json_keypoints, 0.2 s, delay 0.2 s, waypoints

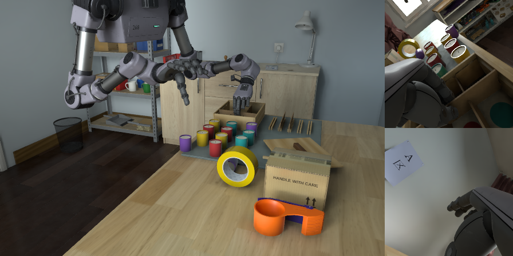R 475 -245 296, 80 -29 -53, 53 -7 84, 96, tips 15 -12 123, 26 105 124, 5 106 125, -16 106 122, -40 102 103. L 377 252 65, 0 -9 -100, -17 98 -9, 0, tips 15 -41 124, 21 -53 125, 5 -53 125, -12 -43 56, -28 -40 50. Base. Camera 979 -981 496, -54 77 -35, 82 57 -2
{"right": {"points": [379.6, -210.1, 359.2, 444.3, -240.5, 246.7, 506.2, -249.2, 344.5], "thumb": [15.0, -12.0, 123.1], "index": [25.9, 105.4, 124.4], "middle": [5.0, 106.3, 125.3], "ring": [-16.1, 106.2, 121.7], "little": [-39.7, 102.0, 103.2]}, "left": {"points": [377.3, 263.3, 184.6, 375.1, 261.9, 64.2, 378.5, 242.3, 66.1], "thumb": [15.1, -40.5, 123.9], "index": [20.9, -52.8, 125.4], "middle": [5.0, -52.8, 125.1], "ring": [-11.8, -43.0, 56.1], "little": [-27.7, -40.0, 50.3]}, "base": [0.0, 0.0, 0.000]}

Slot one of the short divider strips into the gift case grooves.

{"right": {"points": [380.4, -209.5, 359.9, 444.0, -240.0, 246.9, 506.5, -249.6, 344.1]}, "left": {"points": [376.6, 262.9, 174.7, 375.0, 261.9, 54.3, 378.6, 242.3, 56.1], "thumb": [18.5, -63.6, 113.9], "index": [19.9, -37.5, 118.5], "middle": [5.0, -43.5, 120.0], "ring": [-11.6, -42.1, 56.0], "little": [-27.3, -39.2, 51.1]}, "base": [0.0, -0.5, 0.000]}
